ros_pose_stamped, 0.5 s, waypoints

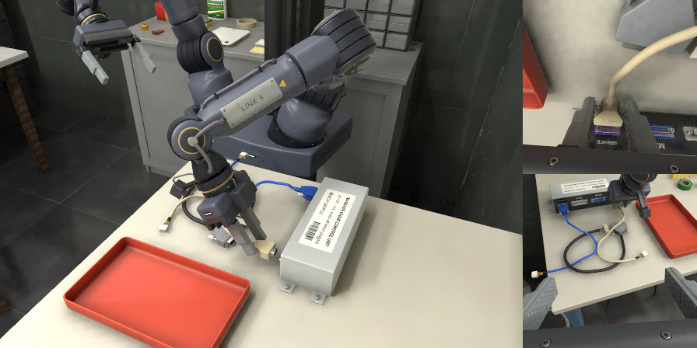R 429 -70 1143, 13 81 -56, 99 -8 11, 110. L 527 329 942, -9 51 -85, -99 -17 0, 29. Camera 970 656 1487, -67 -47 -58, -57 82 0
right_pose: {position: {x: 0.4293, y: -0.0699, z: 1.1433}, orientation: {x: -0.633, y: -0.618, z: -0.375, w: 0.278}}
right_gripper: {position: 0.1100}
left_pose: {position: {x: 0.5270, y: 0.3290, z: 0.9421}, orientation: {x: -0.736, y: 0.621, z: 0.208, w: 0.173}}
left_gripper: {position: 0.0293}

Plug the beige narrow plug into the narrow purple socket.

right_pose: {position: {x: 0.4295, y: -0.0699, z: 1.1432}, orientation: {x: -0.633, y: -0.618, z: -0.375, w: 0.277}}
left_pose: {position: {x: 0.5257, y: 0.3346, z: 0.9413}, orientation: {x: -0.737, y: 0.619, z: 0.208, w: 0.173}}
left_gripper: {position: 0.0000}
